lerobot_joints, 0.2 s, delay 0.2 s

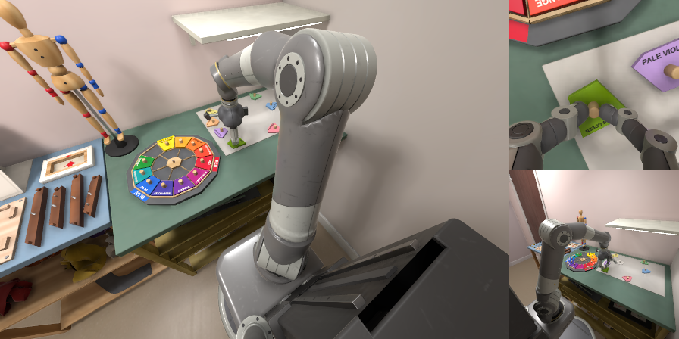R joints 52 14 46 106 -32 73 -2, 542 -105 40, 5 -2 -100, 94 -34 5, 11, tips 0 -18 175, 30 119 162, 0 16 178, -30 117 163. Torso joints 514. Base. Camera 3 118 556, 52 -32 -79, -52 -85 0
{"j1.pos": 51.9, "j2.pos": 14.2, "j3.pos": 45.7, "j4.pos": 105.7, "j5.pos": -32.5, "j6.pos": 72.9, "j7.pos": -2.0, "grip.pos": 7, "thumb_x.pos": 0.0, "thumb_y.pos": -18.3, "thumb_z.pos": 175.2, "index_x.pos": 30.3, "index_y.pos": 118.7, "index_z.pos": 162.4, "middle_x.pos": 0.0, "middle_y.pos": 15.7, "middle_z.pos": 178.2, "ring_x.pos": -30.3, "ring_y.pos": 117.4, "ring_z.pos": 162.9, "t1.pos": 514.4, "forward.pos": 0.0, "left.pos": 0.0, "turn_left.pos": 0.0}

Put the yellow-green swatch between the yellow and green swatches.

{"j1.pos": 53.7, "j2.pos": 13.8, "j3.pos": 47.7, "j4.pos": 105.0, "j5.pos": -32.9, "j6.pos": 74.4, "j7.pos": -2.6, "grip.pos": 0, "thumb_x.pos": 0.0, "thumb_y.pos": -14.9, "thumb_z.pos": 174.6, "index_x.pos": 30.3, "index_y.pos": 115.8, "index_z.pos": 163.8, "middle_x.pos": 0.0, "middle_y.pos": 8.9, "middle_z.pos": 176.4, "ring_x.pos": -30.3, "ring_y.pos": 109.9, "ring_z.pos": 168.2, "t1.pos": 513.9, "forward.pos": 0.0, "left.pos": 0.0, "turn_left.pos": 0.0}
